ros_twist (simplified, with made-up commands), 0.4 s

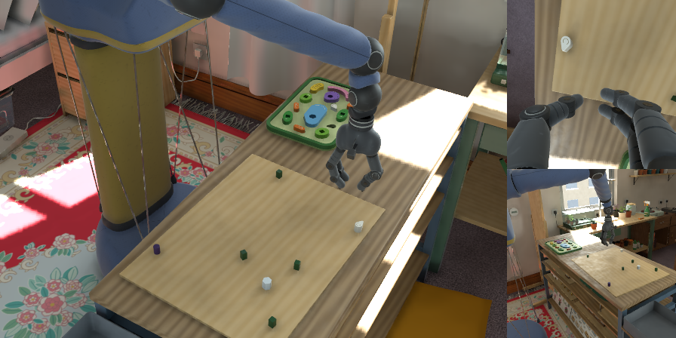R 856 -116 75, -1 0 -100, -97 -23 1, 27, tips 0 -26 177, 15 24 178, -15 24 178. Base. Camera 1455 -1329 1185, -47 62 -63, 79 61 1

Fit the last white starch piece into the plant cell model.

twist: {linear: {x: 0.132, y: -0.144, z: -0.001}, angular: {x: 0.01, y: 0.00, z: 0.17}}
gripper: {position: 0.027}
thumb: {thumb_x: 0.000, thumb_y: 0.000, thumb_z: 0.000}
index: {index_x: 0.000, index_y: 0.000, index_z: 0.000}
middle: {middle_x: 0.000, middle_y: 0.000, middle_z: 0.000}
cmd_vel: {linear: {x: 0.000, y: 0.000}, angular: {z: 0.000}}
